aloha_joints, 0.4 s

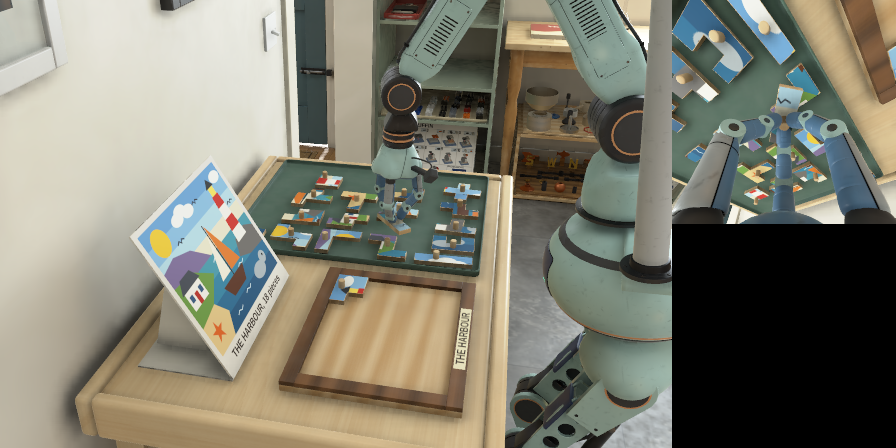R joints -15 18 125 -5 30 -12, 371 101 80, 2 0 -100, 86 51 1, 7, tips 0 -11 146, 10 6 146, -10 5 146. Torso joints 291. Base. Camera 8 1284 729, 33 -81 -48, -93 -38 -1
[-0.263, 0.319, 2.176, -0.083, 0.515, -0.206, 0.05, 0.000, -0.011, 0.146, 0.010, 0.006, 0.146, -0.010, 0.005, 0.146, 0.291, 0.000, 0.000, 0.000]

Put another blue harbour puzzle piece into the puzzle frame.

[-0.390, 0.329, 2.165, -0.106, 0.531, 0.638, 0.00, 0.000, -0.004, 0.142, 0.001, 0.001, 0.141, 0.000, 0.000, 0.140, 0.291, 0.000, 0.000, 0.000]
